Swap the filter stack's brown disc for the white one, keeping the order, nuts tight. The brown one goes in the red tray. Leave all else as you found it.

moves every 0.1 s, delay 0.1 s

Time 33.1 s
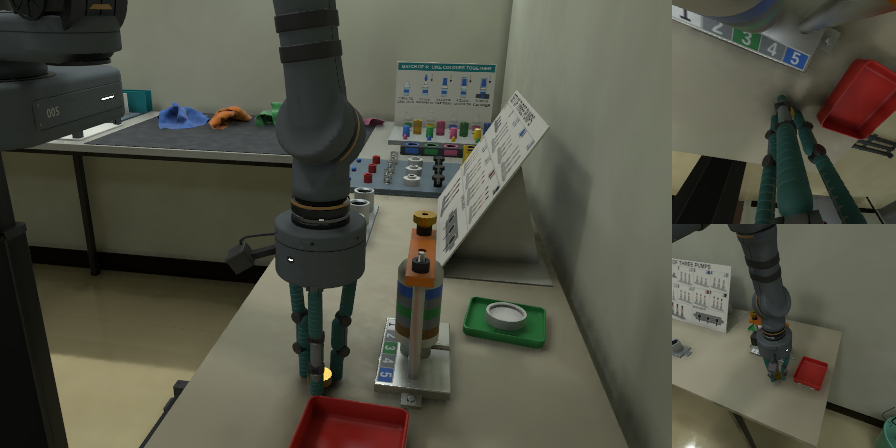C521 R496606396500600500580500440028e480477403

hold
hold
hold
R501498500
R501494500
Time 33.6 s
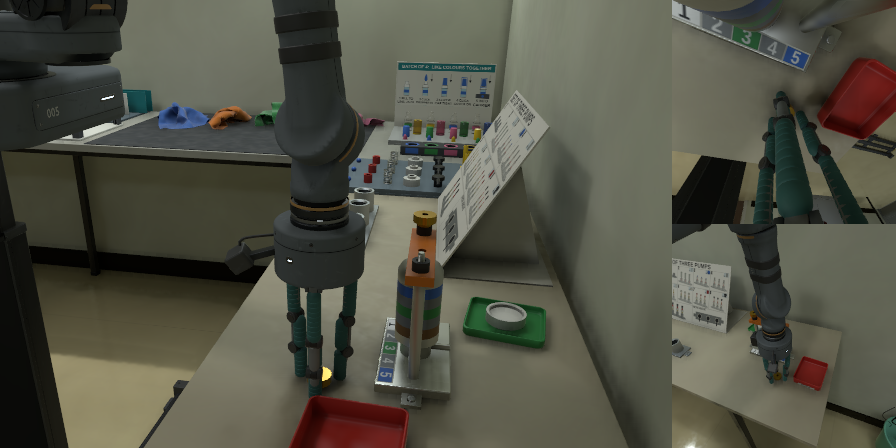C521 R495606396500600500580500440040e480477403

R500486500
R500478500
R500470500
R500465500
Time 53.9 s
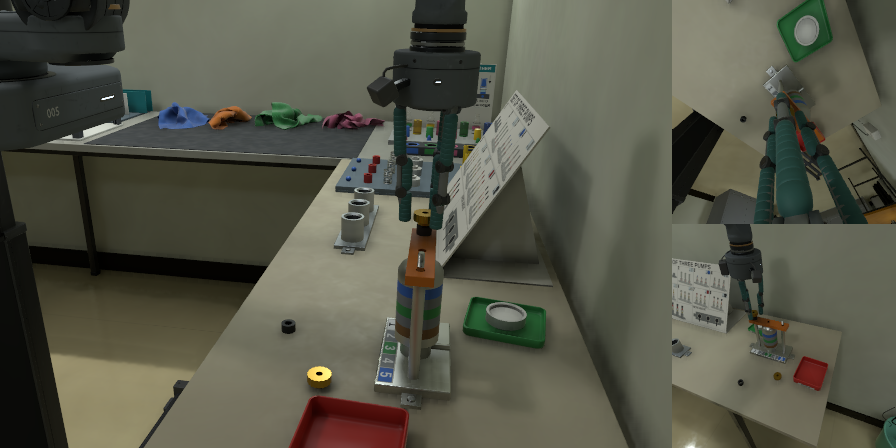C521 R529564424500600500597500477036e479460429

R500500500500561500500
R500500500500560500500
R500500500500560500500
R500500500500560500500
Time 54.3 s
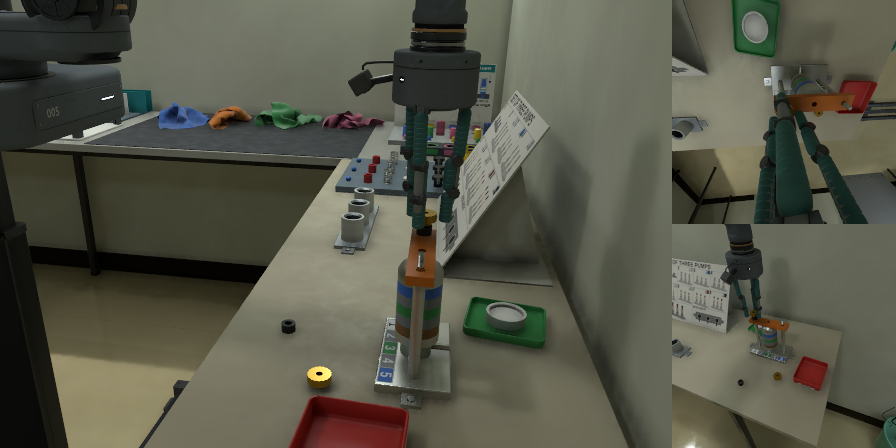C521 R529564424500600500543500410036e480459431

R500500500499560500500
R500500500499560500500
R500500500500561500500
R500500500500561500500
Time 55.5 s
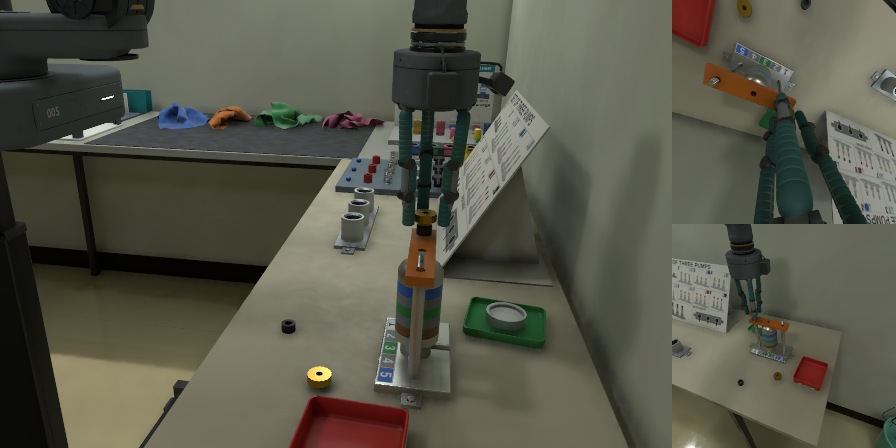C521 R529564424500600500421500562036e480460436

R500500501499561500500
R500500500500560500500
R500500499500556500484
R500500500500535500500
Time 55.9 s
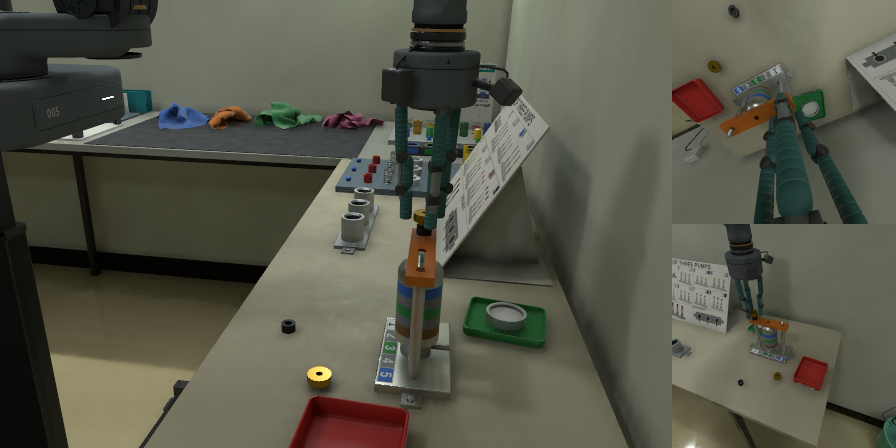C521 R529564424500600500499500600036e480462439

R500500501500507500500
R500500500500475500500
R500500500500452500500
R500500500500441500500
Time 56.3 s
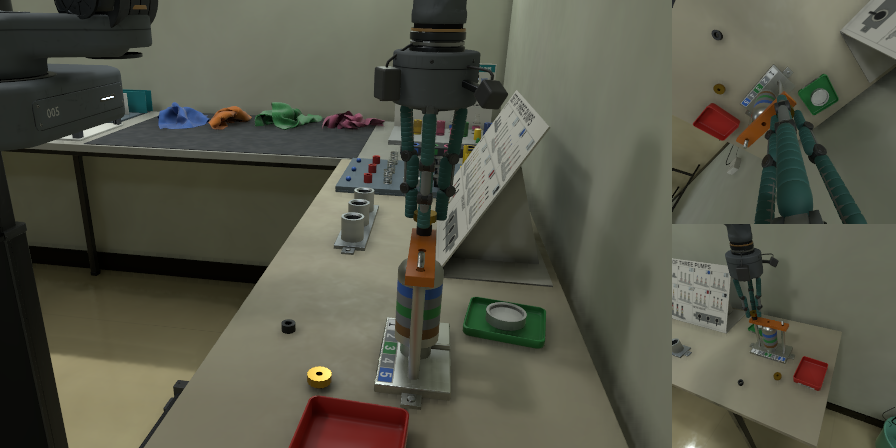C521 R529564424500600500515500599029e480462439

R500500500500439500500
R500500500500440500500
R500500500500440500500
R500500500500439500500
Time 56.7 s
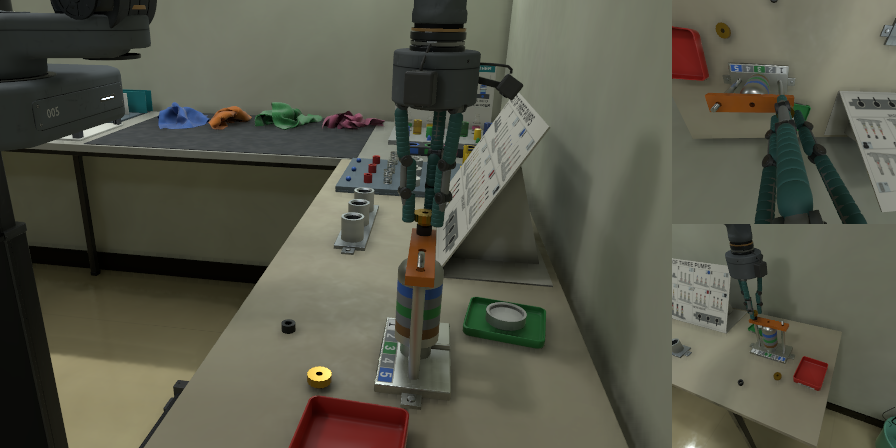C521 R529564424500600500442500581028e480461437

R500500500500439500500
R500500500500440500500
R500500500500440500500
R500500500500440500500
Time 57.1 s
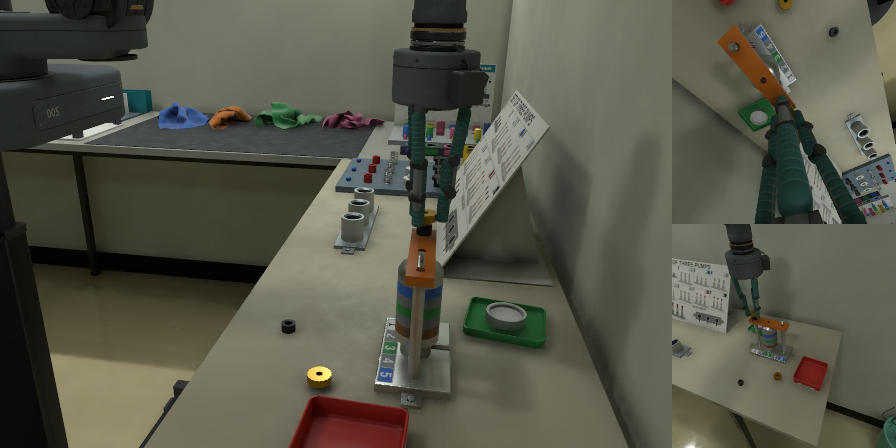C521 R529564424500600500400500494028e480460436

R500500500500440500500
R500500500500440500500
R500500500500439501500
R500500500500439501500
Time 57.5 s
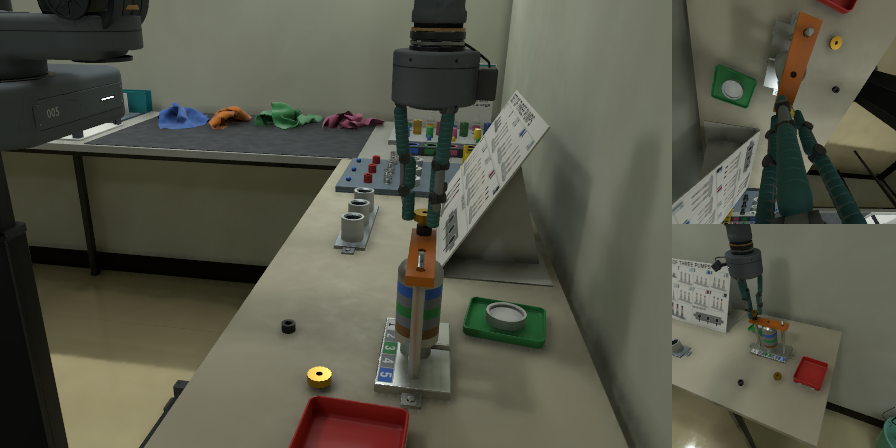C521 R529564424500600500442500419028e480459434

R500500500501440500500
R500500500501440500500
R500500500500439500500
R500500500500439500500
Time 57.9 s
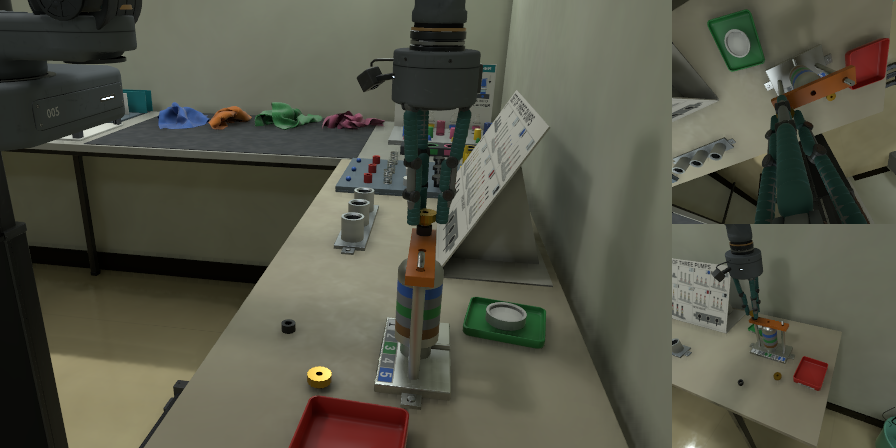C521 R529564424500600500527500404028e480459431

R500500500500440501500
R500500500500440500500
R500500500500440500500
R500500500500439501500
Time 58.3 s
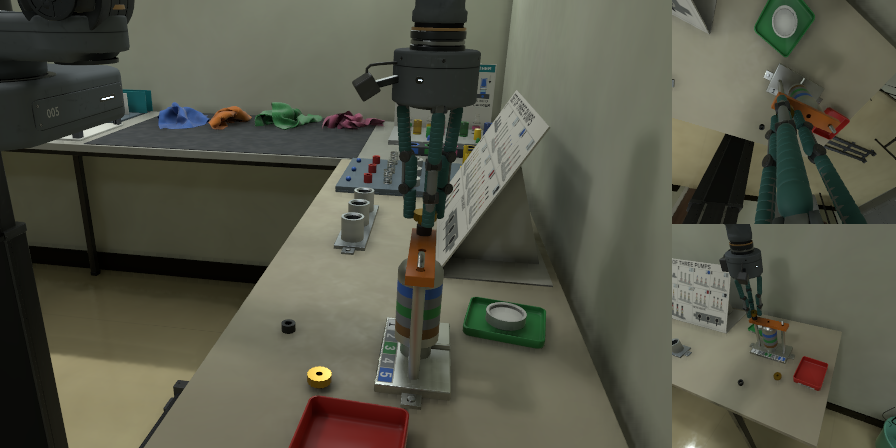C521 R529564424500600500592500461028e479459430

R500500500500444500510
R500500500500465500508
R500500500500492500500
R500500500500524500500
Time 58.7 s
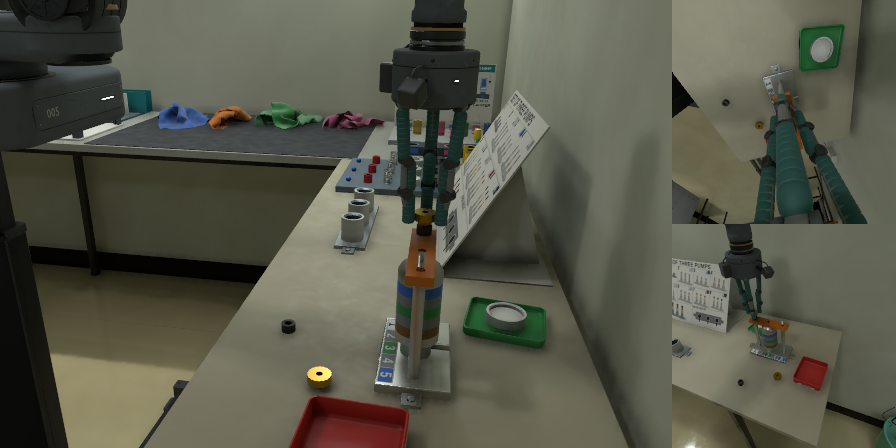C521 R528564424500600500595500531032e479460429

R500500500500549500500
R500500500500559500500
R500500500500560500500
R500500500500560500500
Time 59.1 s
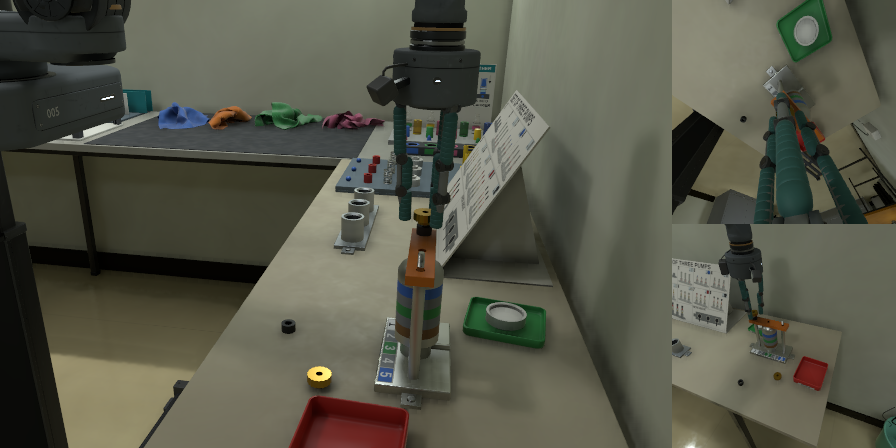C521 R529564424500600500597500477036e479459429

R500500500500561501500
R500500500500561500500
R500500500499560500500
R500500500500560500500
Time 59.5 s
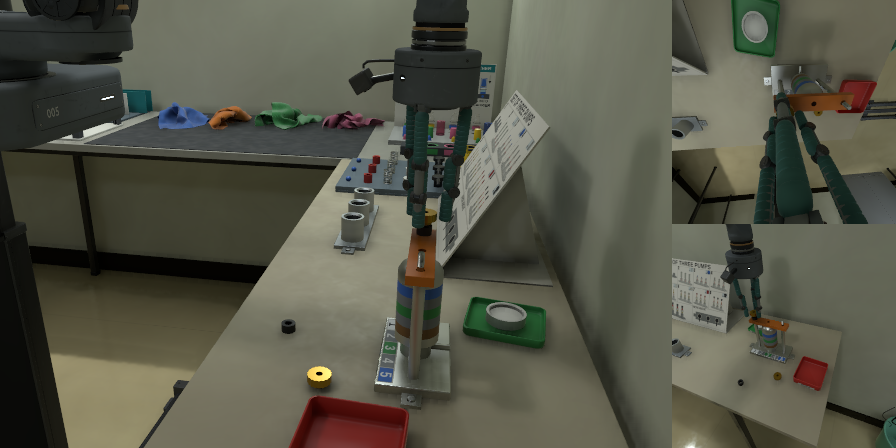C521 R529564424500600500543500410036e480459431

R500500500500560500500
R500500500500560500500
R500500501499560500500
R500500500499561500500
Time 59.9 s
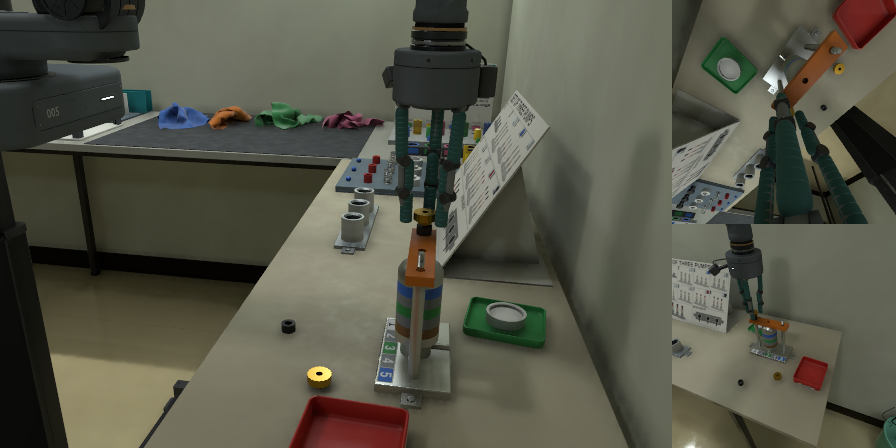C521 R529564424500600500457500410036e480459433

R500500500500561500500
R500500500500560500500
R500500500499560500500
R500500500499560500500
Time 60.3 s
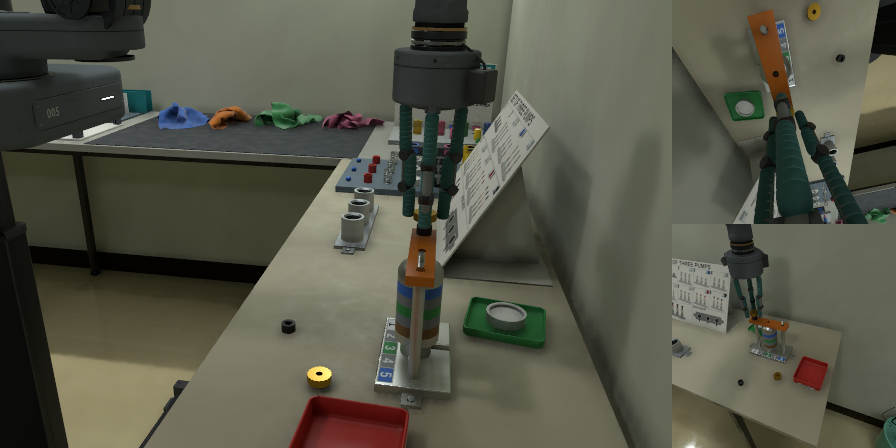C521 R529564424500600500403500478036e480460435

R500500500499560500500
R500500500500560500500
R500500500500560500500
R500500500499561500500
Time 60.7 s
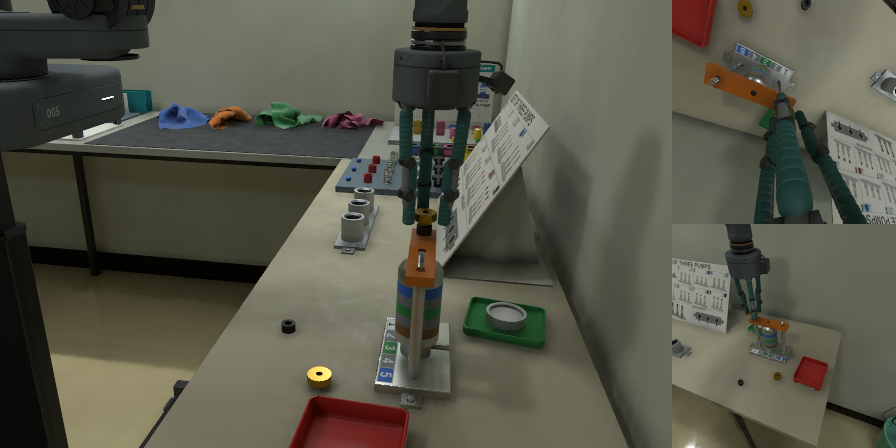C521 R529564424500600500421500562036e480460437

R500500500499561500500
R500500501500560500500
R500500500500556500484
R500500500499534500500
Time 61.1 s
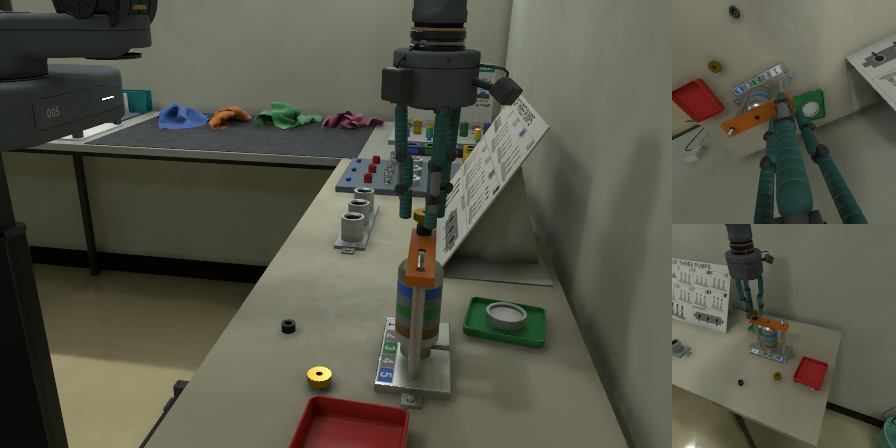C521 R529564424500600500499500600036e480462439

hold
hold
hold
hold
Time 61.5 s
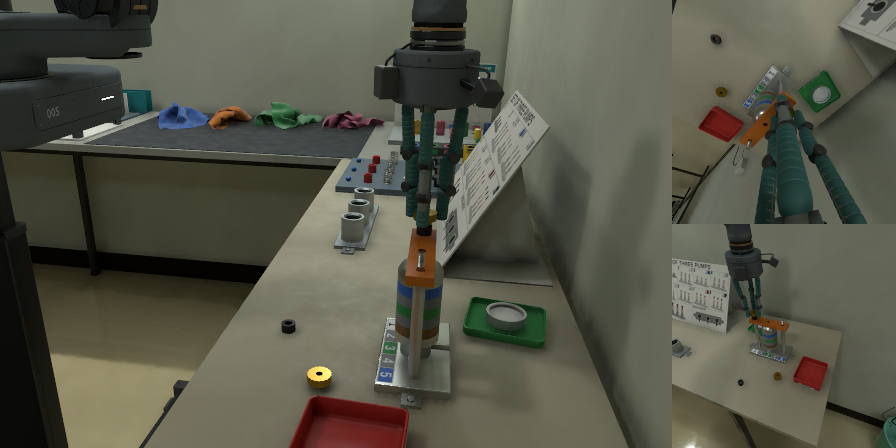C521 R529564424500600499529501596028e479462440

hold
R500500500501475500500
R500500500501450500500
R500500500500440500500
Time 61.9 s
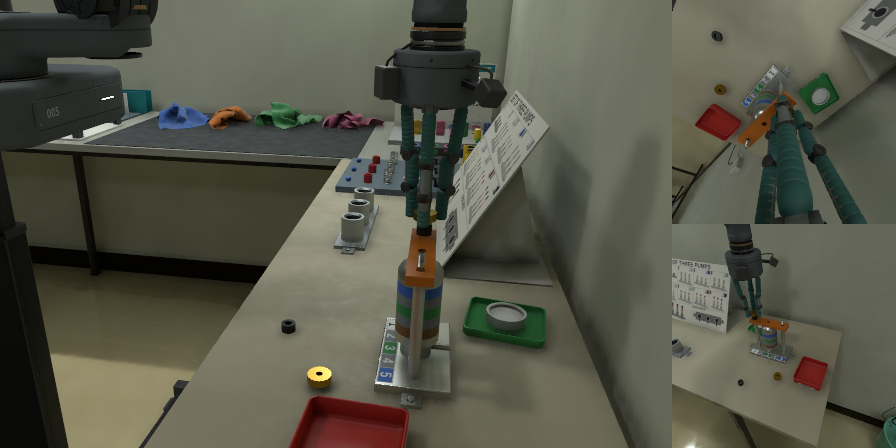C521 R529564424500600500516500599028e480462439

R500500500500440500500
R500500500500440500500
R500500500500440500500
R500500500500440501500
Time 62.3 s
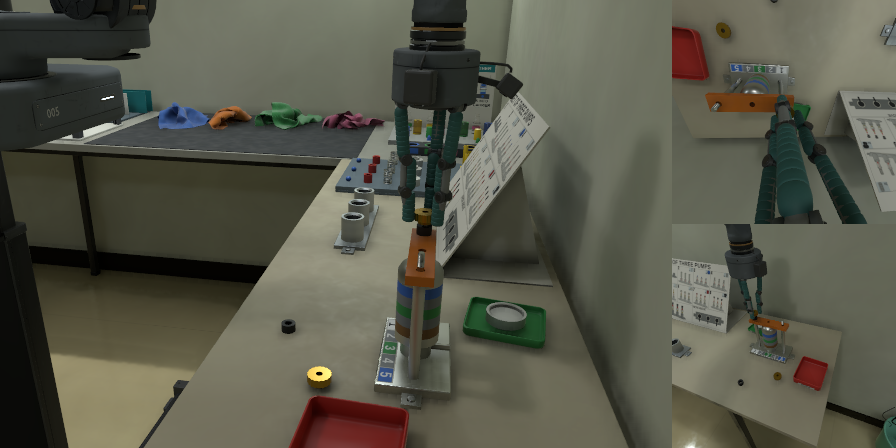C521 R529564424500600500433501574028e480460437

R500500500500440501500
R500500500500439500500
R500500500501439500500
R500500500501440501490
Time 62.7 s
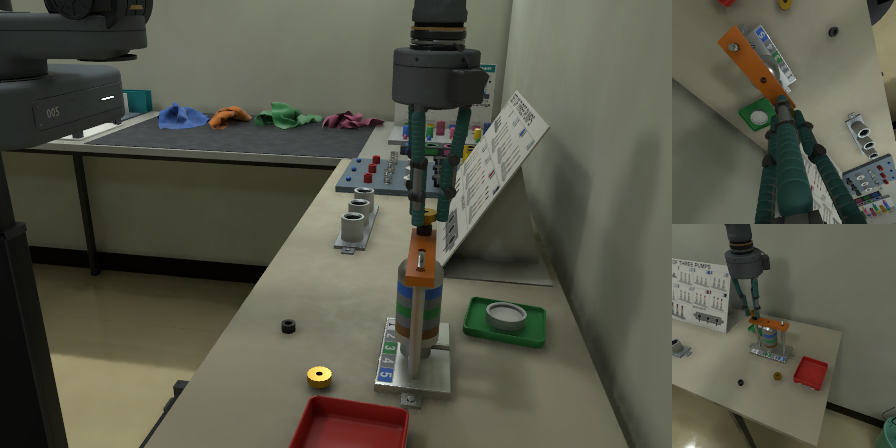C521 R529563424500600499400500494028e480459435

R500500500500440500500
R500500500500440500500
R500500500500440501500
R500500500501439500500
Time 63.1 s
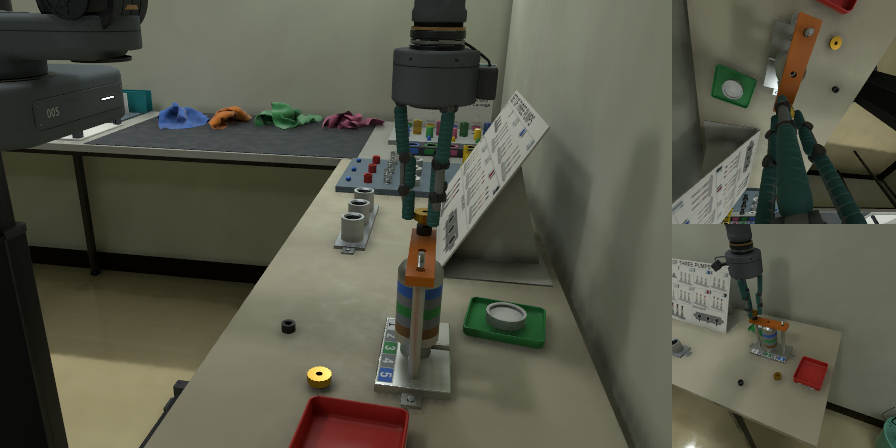C521 R529563424500600499442500419028e480459433

R500500500501439500500
R500500500500440501500
R500500500500440500500
R500500500500440500500
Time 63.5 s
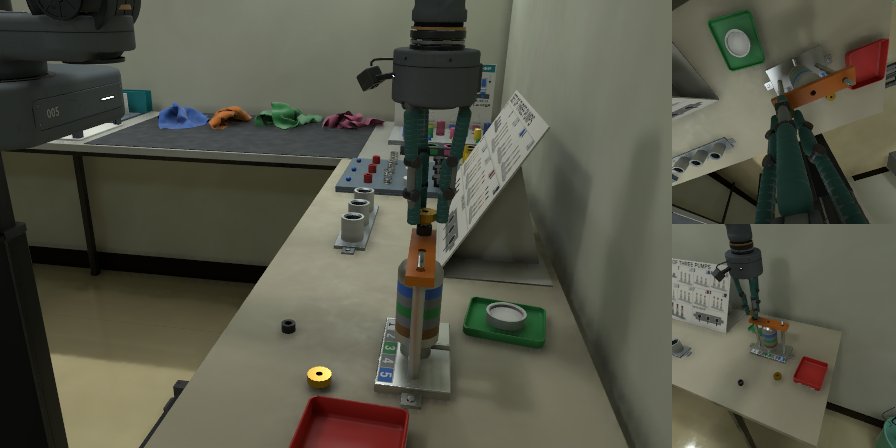C521 R529563424500600500527500404028e480459431

R500500500500439501500
R500500500500439501500
R500500500500440500500
R500500500500440500500
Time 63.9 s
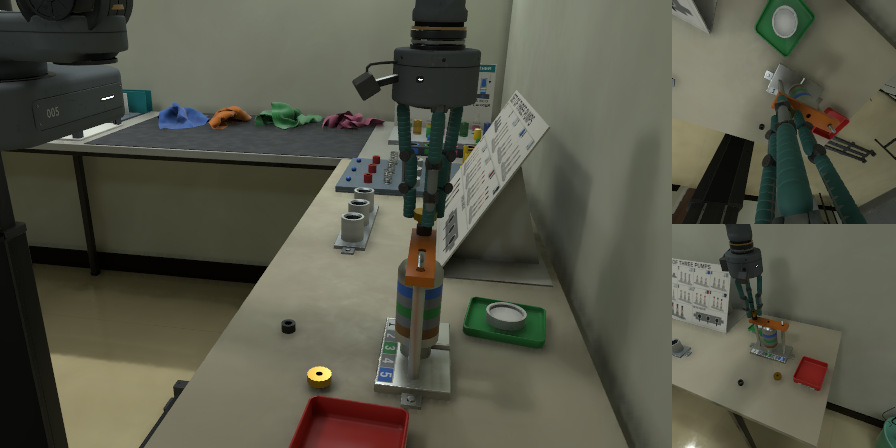C521 R529563424500600500587500451028e479459429

R500500500500444500510
R500500500500465500508
R500500500500492500500
R500500501500524500500
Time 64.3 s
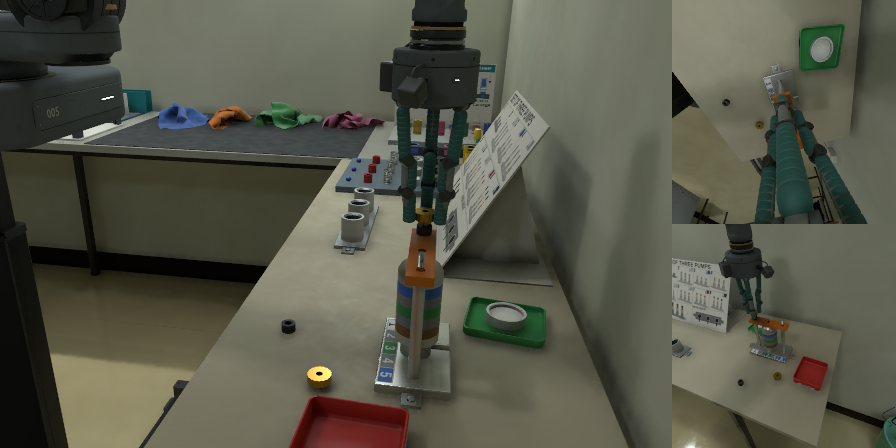C521 R528563424500600500594500533032e478460428

R500500500500548500500
R500500500500559500500
R500500500500561500500
R500500500500561500500
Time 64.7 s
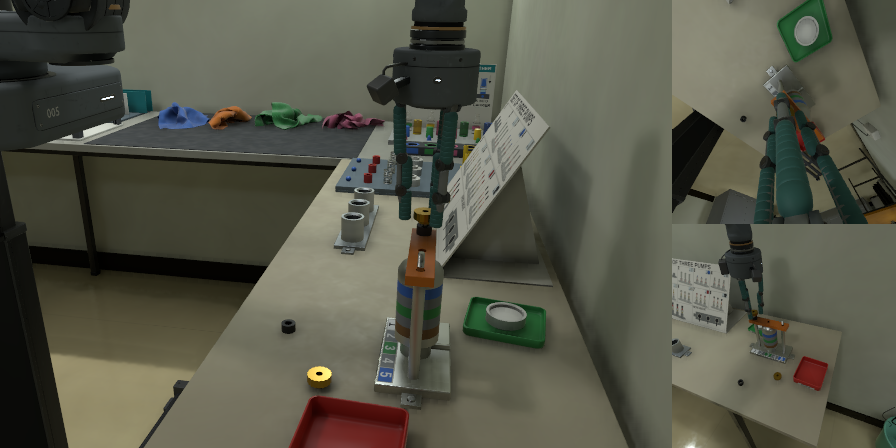C521 R528563424500600500597500477036e479459429

R500500500500560501500
R500500500500560501500
R500500500499560500500
R500500500499560500500
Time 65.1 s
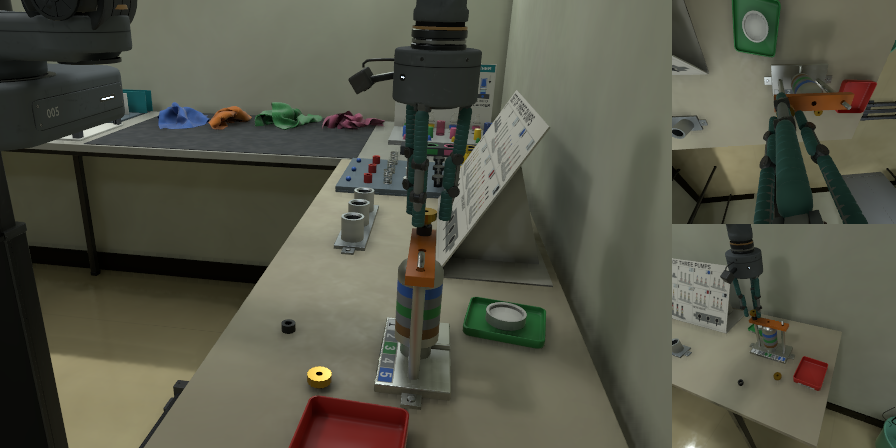C521 R529563424500600500543500410036e480459431

R500500500500560500500
R500500500500561500500
R500500500499561500500
R500500500499560500500
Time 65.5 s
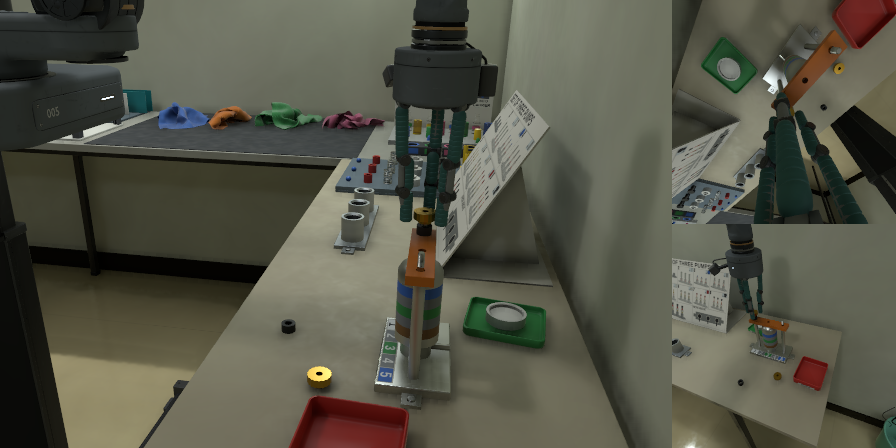C521 R529563424500600500456500410036e480459432

R500500500499560500500
R500500500500560500500
R500500500500560500500
R500500500499560500500
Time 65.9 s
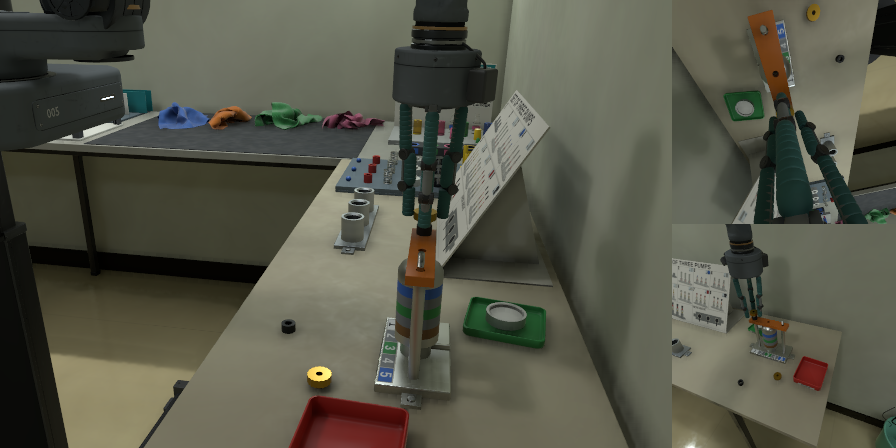C521 R528563424500600500403500478036e480459434

R500500500499560500500
R500500500499561500500
R500500500499561500500
R500500500499560500500
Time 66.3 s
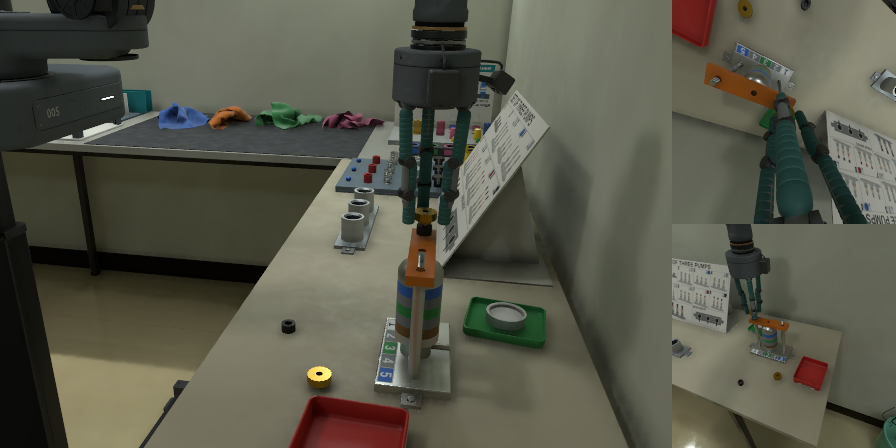C521 R528563424500600500422500562036e480460436

R500500500500560500500
R500500500500560500500
R500500500499556500484
R500500501499534500500
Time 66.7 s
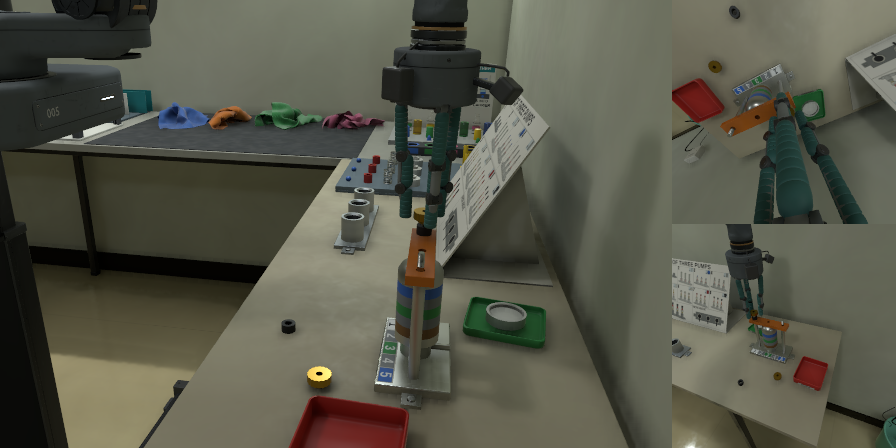C521 R528563424500600500499500600036e480462438

R500500501500507500500
R500500500500477500500
R500500500500453500500
R500500500500443500500
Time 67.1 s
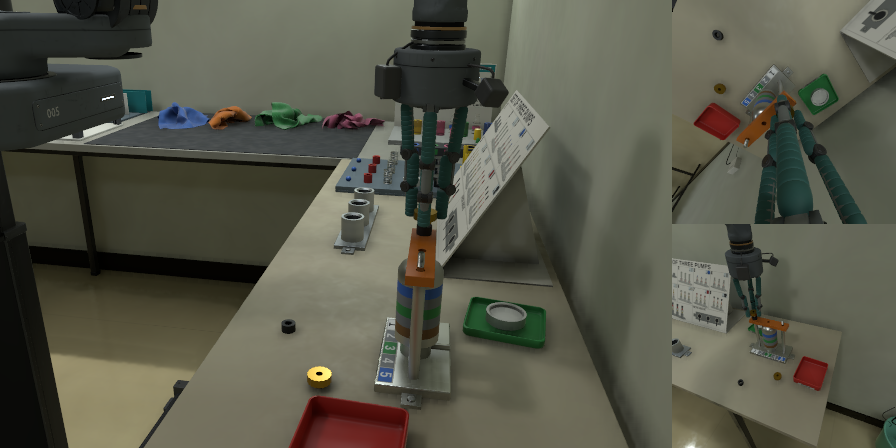C521 R529563424500600500515500599028e480462439

R500500500500441500500
R500500500500441500500
R500500500500441500500
R500500500501441500500
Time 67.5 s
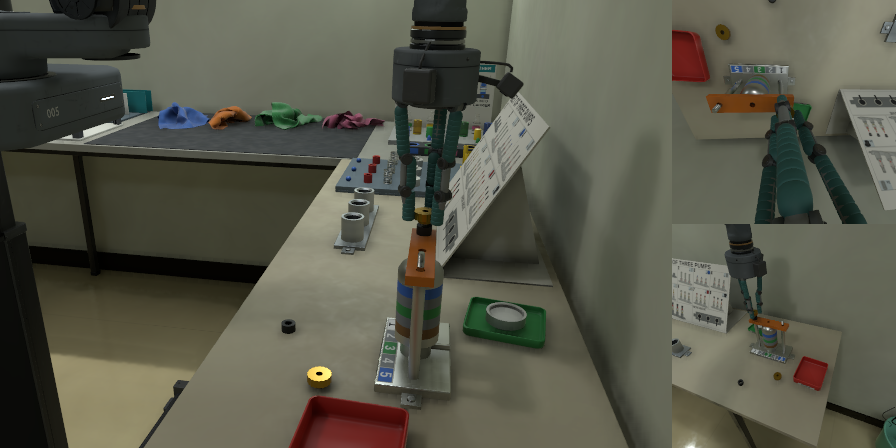C521 R529563424500600499435501576028e480460437

R500500500500441500500
R500500500500441500500
R500500500500441501500
R500500500500441500500
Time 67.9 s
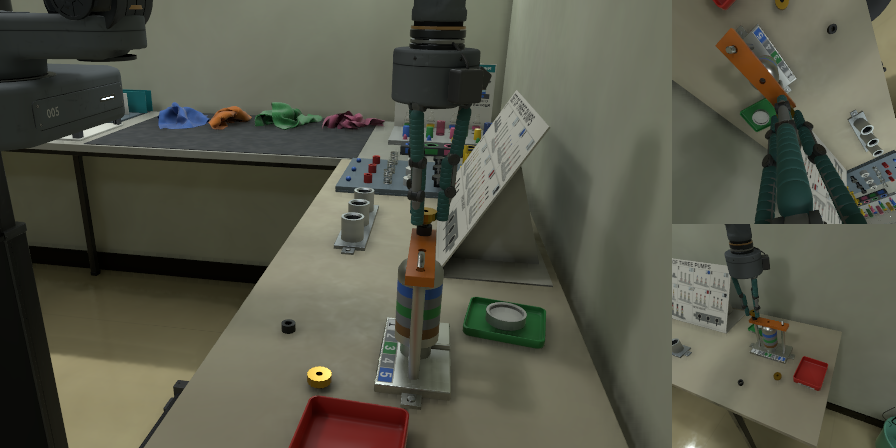C521 R529563424500600500400500499028e480459435

R500500500501441500500
R500500500500441501500
R500500500500441500500
R500499500501441500500
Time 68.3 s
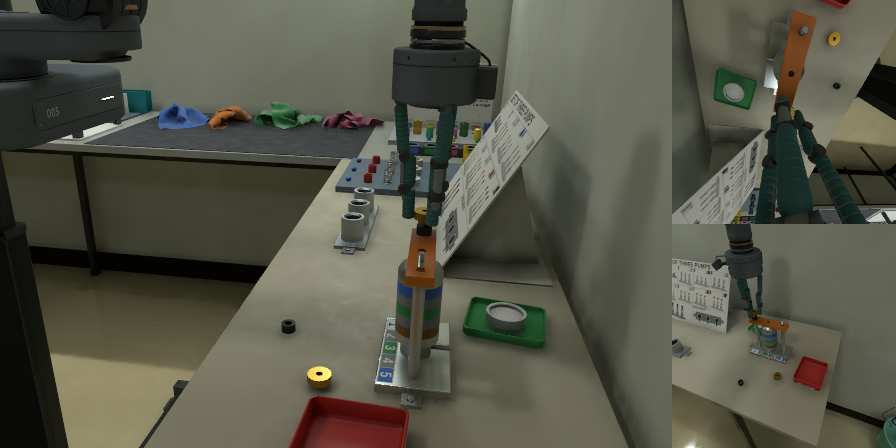C521 R529563424500600499437500423028e480459433

R500499500500441501500
R500499500500442501500
R500499500500442500500
R500500500500441500500
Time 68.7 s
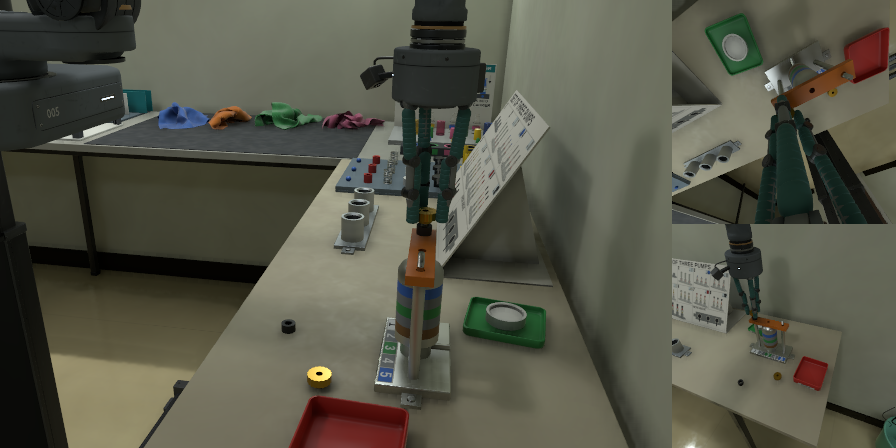C521 R529563424500600500518500402028e479459431

R500500500500441501500
R500500500500441501500
R500500500501441500500
R500499500501441500500
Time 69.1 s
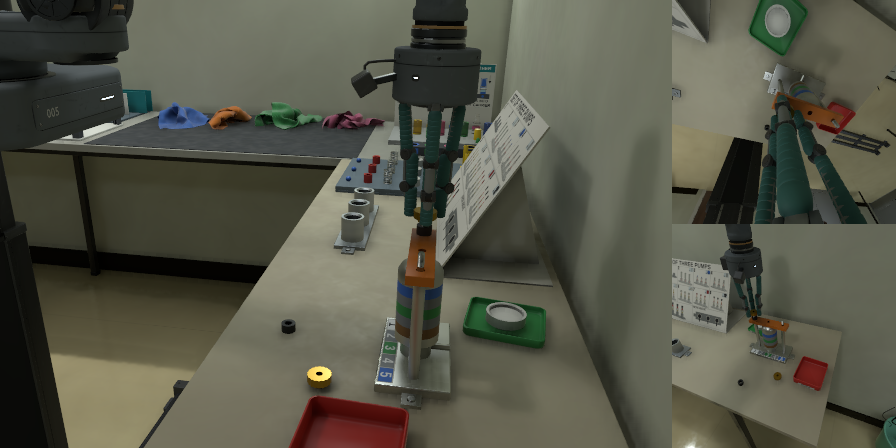C521 R529563424500600499587500451028e479459430

R500498500500441500500
R500498500500441500500
R500499500500445500500
R500499500500465500500
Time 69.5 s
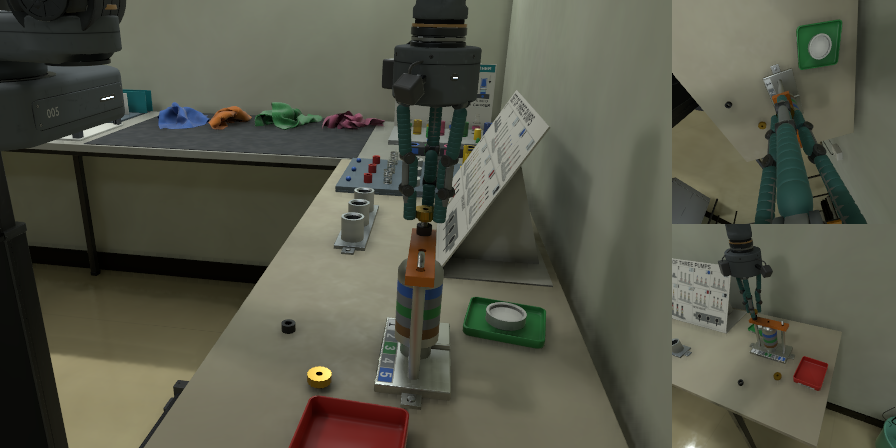C521 R529563424500600500594500535028e478460428

hold
hold
hold
R500496500
